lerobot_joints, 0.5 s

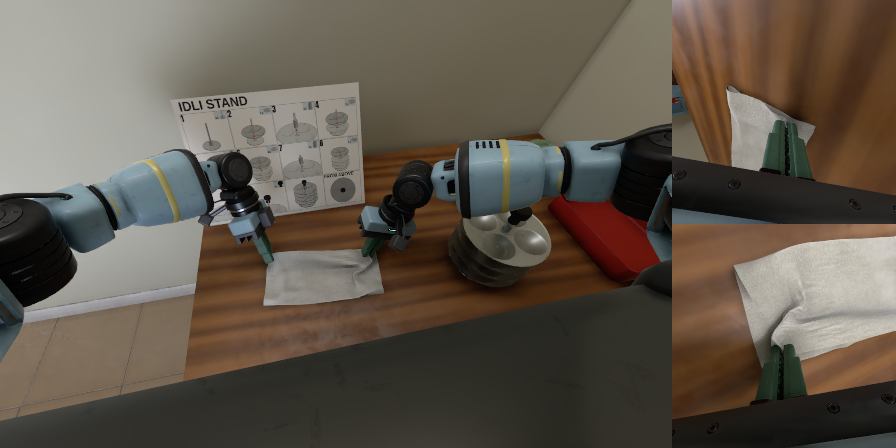R joints 103 42 -110 101 95 -51 58, 453 -151 25, -6 34 -94, 8 94 34, 2. L joints 98 15 -104 60 116 -83 -57, 484 79 28, -48 -18 -86, 88 -18 -45, 2. Torso joints 456. Base. Camera 156 -14 563, 58 -12 -80, -20 -98 0
{"right_j1.pos": 102.6, "right_j2.pos": 42.3, "right_j3.pos": -109.8, "right_j4.pos": 100.8, "right_j5.pos": 94.9, "right_j6.pos": -51.4, "right_j7.pos": 57.7, "right_grip.pos": 2, "left_j1.pos": 98.0, "left_j2.pos": 14.9, "left_j3.pos": -103.5, "left_j4.pos": 60.5, "left_j5.pos": 116.0, "left_j6.pos": -82.8, "left_j7.pos": -57.5, "left_grip.pos": 2, "t1.pos": 456.0, "forward.pos": 0.0, "left.pos": 0.0, "turn_left.pos": 0.0}

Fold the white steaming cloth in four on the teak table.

{"right_j1.pos": 103.8, "right_j2.pos": 42.5, "right_j3.pos": -110.7, "right_j4.pos": 101.4, "right_j5.pos": 93.1, "right_j6.pos": -53.4, "right_j7.pos": 59.1, "right_grip.pos": 23, "left_j1.pos": 98.0, "left_j2.pos": 14.9, "left_j3.pos": -103.5, "left_j4.pos": 60.4, "left_j5.pos": 116.1, "left_j6.pos": -82.9, "left_j7.pos": -57.5, "left_grip.pos": 0, "t1.pos": 456.0, "forward.pos": 0.0, "left.pos": -0.2, "turn_left.pos": 0.0}
